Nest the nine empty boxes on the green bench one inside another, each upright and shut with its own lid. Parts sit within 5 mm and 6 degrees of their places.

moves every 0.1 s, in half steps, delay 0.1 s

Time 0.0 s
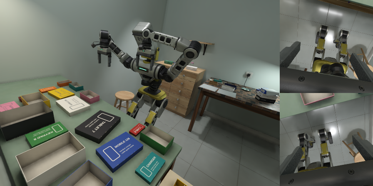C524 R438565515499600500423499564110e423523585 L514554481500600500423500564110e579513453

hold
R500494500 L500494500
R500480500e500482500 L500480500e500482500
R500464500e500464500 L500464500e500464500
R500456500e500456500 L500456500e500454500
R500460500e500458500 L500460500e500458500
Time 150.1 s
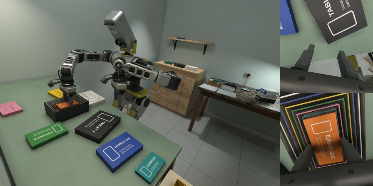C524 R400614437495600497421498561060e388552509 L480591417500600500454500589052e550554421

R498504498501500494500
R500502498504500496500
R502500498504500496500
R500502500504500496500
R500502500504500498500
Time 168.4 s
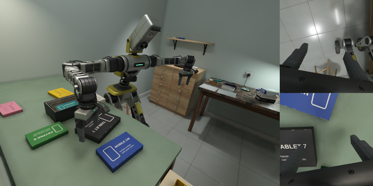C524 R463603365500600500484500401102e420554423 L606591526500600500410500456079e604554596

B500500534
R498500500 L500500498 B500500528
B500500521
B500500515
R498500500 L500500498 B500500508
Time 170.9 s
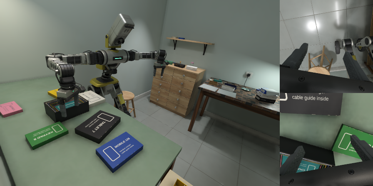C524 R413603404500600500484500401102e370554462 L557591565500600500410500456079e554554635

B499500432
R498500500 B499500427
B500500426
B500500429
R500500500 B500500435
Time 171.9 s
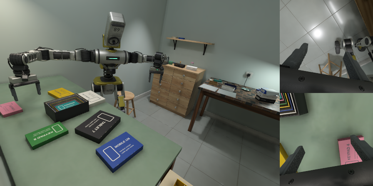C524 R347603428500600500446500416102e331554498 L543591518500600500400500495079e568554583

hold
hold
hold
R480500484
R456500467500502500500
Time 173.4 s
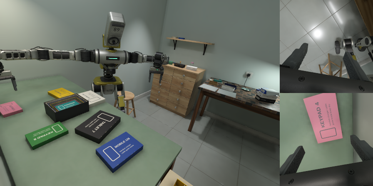C524 R307603434500600500442500419102e328555502 L543591519500600500400500495079e568554584

hold
hold
R505516493
R511536487
R516558482500498500500
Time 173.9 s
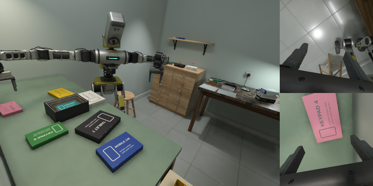C524 R308605433500600500442500419102e328555503 L543591519500600500400500495079e568554584

R518570482
R514570486
R509562491
R504548498
R502532500
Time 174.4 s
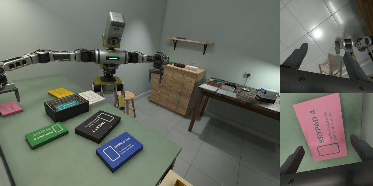C524 R311623430500600500443500418102e330558499 L543591519500600500400500495079e568554584

R500516500
hold
hold
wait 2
R500498500500500500480
hold
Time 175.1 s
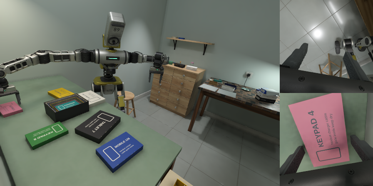C524 R311625430500600500443500418102e331559498 L543591519500600500400500495079e568554584

R500500500
hold
hold
R500492500500500500496
R500478500
R500450500
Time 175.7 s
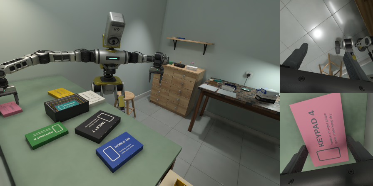C524 R311624430500600500443500418084e330558499 L543591519500600500400500495079e568554584

R502422500500498500500
R508404497500496500500
R521404493500490500500e505478495
R547434486502478500500e509482489
R570466480502468500500e511488487 Le498498502
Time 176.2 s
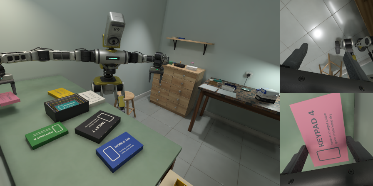C524 R313605429500600499446500416084e330555499 L543591519500600500400500495079e568554584

R582490476500464500500e514494482
R584500476500462500500
R584502476500462500500
R584502476500464500500
R582502478500464498500
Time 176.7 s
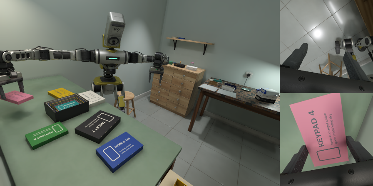C524 R336601422499600500479500402084e335553493 L543591519500600500400500495079e568554584

R581502482500462498500
R579502489500462500500
R578502495500464500500
R575502501500464500500
R571502506500462498500
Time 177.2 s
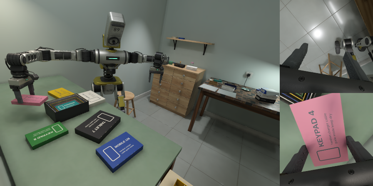C524 R357601419500600500513500401084e340553488 L543591519500600500400500495079e568554584

R570500510500462498500e511490491
R568500514500464500500
R569500520500464500500
R565502525502462500500
R564502527502462500500
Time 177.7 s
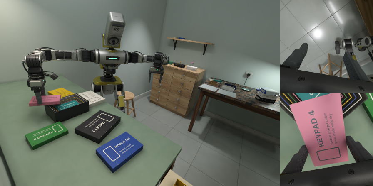C524 R376602423500600500546500411084e342551486 L543591519500600500400500495079e568554584

R564502531500464498500
R564502533500464498500
R562502531500464500500
R553500524500468500500
R541500519500476500500
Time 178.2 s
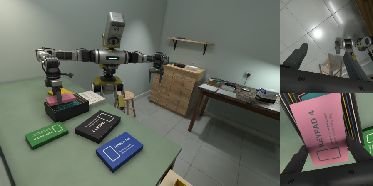C524 R391602430500600500571500430084e344552484 L543591519500600500400500495079e568554584

R521500512
R506500503502496500500
R500500500
hold
R500502500500500500509
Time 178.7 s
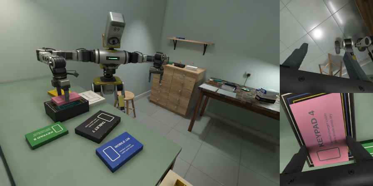C524 R397602432500600501579501438084e346552483 L543591519500600500400500495079e568554584

R500512500498502502500
R500524500499502506500
R498530500499500508509
R498528500499500506509e504498498
R500518500498500504509
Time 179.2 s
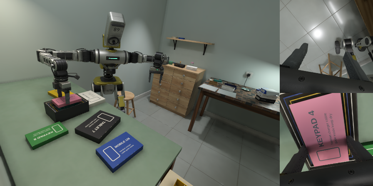C524 R396606432496600500578503438085e347553482 L543591519500600500400500495079e568554584

R502510500498500504509
R504508500498500502509
R504506498500500500509
R504506498500500500500
R502506500500500500509
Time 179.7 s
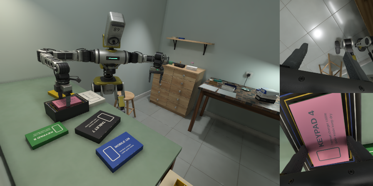C524 R397610432493600499578505438086e348553481 L543591519500600500400500495079e568554584

R498504502
R496502502
R496502500500500498509
R496502502498500496500
R496504502497500494500
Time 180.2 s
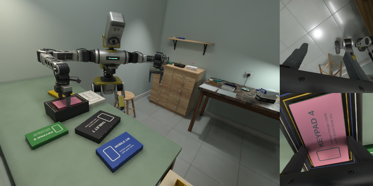C524 R397611432494600499578504438086e346553482 L543591519500600500400500495079e568554584

R496504500497500494500
R498504498501500494500
R498504496
R498504498504500498500
R498502500504500498509
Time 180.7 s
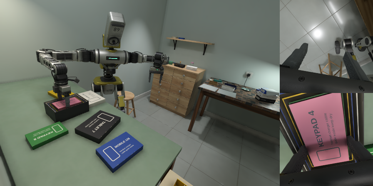C524 R396612432499600498578500438086e345554483 L543591519500600500400500495079e568554584

R500500500
R500500500502500500510
R500500500500500500506
hold
R500490500
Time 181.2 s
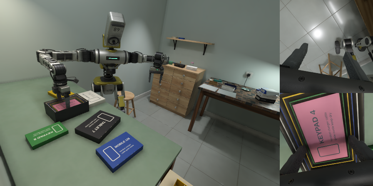C524 R396612432500600500578500438092e345554483 L543591519500600500400500495079e568554584

R500482500
R500486500
hold
hold
R500482500 L522504495500490500531
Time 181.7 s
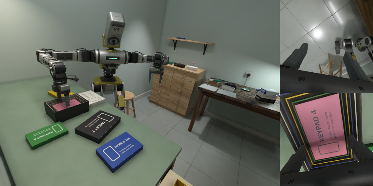C524 R396610432500600500578500438092e345553483 L543591519500600500400500495079e568554584

R500464500500502500500 L543510491500480500500
R503460508500514500500 L563514489500470500500
R506470515500528500500 L575516485500464500500
R506480519500534500500 L581516482500462500500
R507488521502536500500 L581518482500462500500
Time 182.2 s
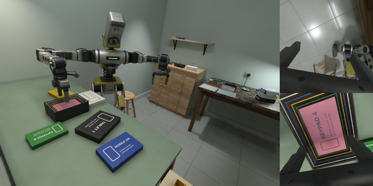C524 R396602434500600499571499430092e344552484 L555594516500600500403500475110e568555585

R507492521502536500500 L581518482500462498500
R507492521500536500500 L581518482500462498500
R507492521500536500500 L581518482500464498500
R507492521500538500500 L581518482498462500500
R507492521502538500500 L581516482498462498500
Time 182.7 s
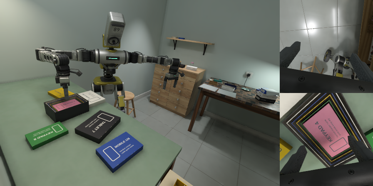C524 R398599440500600500541499409092e342551486 L579599511500600501420500440110e568557580

R507492521502536502500e496488504 L577516483500464498500
R507492521500536502500e496490504 L565514484500470498500e496494466
R508490519500536500500 L549510488500478500500
R507492521500538500500 L528502495500488498500
R507492521500538500500 L508500497500496498500
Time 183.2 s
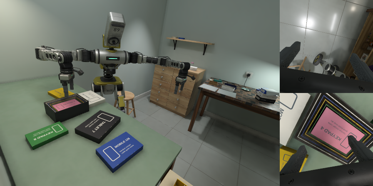C524 R400597445500600500508500400092e341550487 L596603507499600500439500420110e567556572

R507492521500536500500 L500500498
R507490521502536500500
R507492521502536500500
R507492521500536500500
R506492519500538500500
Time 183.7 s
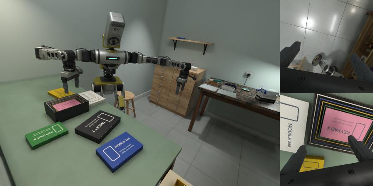C524 R402595451500600500474500403092e340550487 L596603507500600500440500420110e567556572

R506492519500538500500
R507492521500536500500
R507492521500536500500
R507492521502536500500
R507492521502536500500e500488502
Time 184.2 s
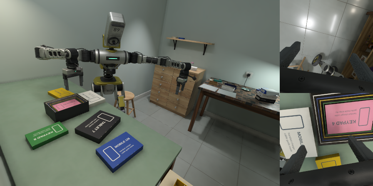C524 R404593456500600499445500416092e340549488 L596603507500600500440500420110e567556572

R506492517500530500500e500488502
R504494514500522500500
R501498506500512500500
hold
hold
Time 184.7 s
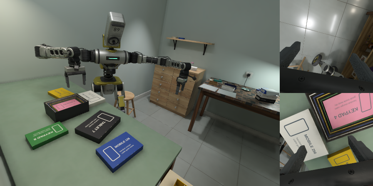C524 R405591460500600500427500432092e340548489 L596603507500600500440500420110e567556572

B500500501
B500500508
B500500520
R502500500 L500500502 B500500534
L502500504 B500500548
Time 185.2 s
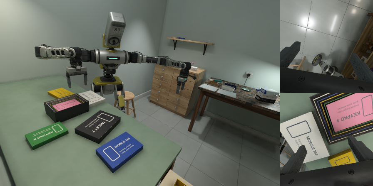C524 R411591458500600500431500428092e345548483 L600603516500600500444501417110e567556580

R504500502 B500500559
B500500567
L500500502 B500500572
B500500574
B500500573
